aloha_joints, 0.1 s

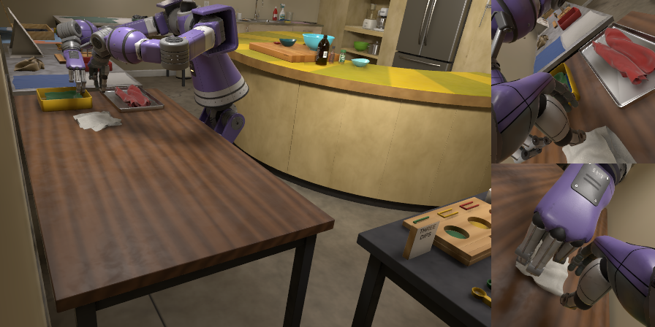R joints 91 21 -65 81 87 -71 -36, 530 32 1000, 5 0 -100, 5 100 0, 42, tips 15 19 125, 24 75 126, 6 75 125, -10 40 66. L joints 99 45 -81 107 97 -59 -31, 453 54 1002, 5 1 -100, -6 100 0, 42, tips 15 -19 125, 24 -76 125, 7 -75 125, -10 -40 66. Torso joints 469. Base. Camera 786 1631 1409, -50 -76 -41, -85 52 8
[1.723, 0.794, -1.414, 1.866, 1.696, -1.024, -0.545, 0.43, 0.015, -0.019, 0.125, 0.024, -0.076, 0.125, 0.007, -0.075, 0.125, -0.010, -0.040, 0.066, 1.583, 0.373, -1.138, 1.410, 1.517, -1.237, -0.634, 0.44, 0.015, 0.019, 0.125, 0.024, 0.075, 0.126, 0.006, 0.075, 0.125, -0.010, 0.040, 0.066, 0.469, 0.000, 0.000, 0.000]

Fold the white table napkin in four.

[1.715, 0.908, -1.403, 1.945, 1.659, -0.996, -0.425, 0.46, 0.015, -0.017, 0.125, 0.024, -0.077, 0.125, 0.007, -0.076, 0.125, -0.010, -0.040, 0.066, 1.576, 0.442, -1.143, 1.509, 1.482, -1.212, -0.488, 0.46, 0.015, 0.017, 0.124, 0.024, 0.077, 0.126, 0.006, 0.077, 0.125, -0.010, 0.040, 0.066, 0.469, 0.000, 0.000, 0.000]
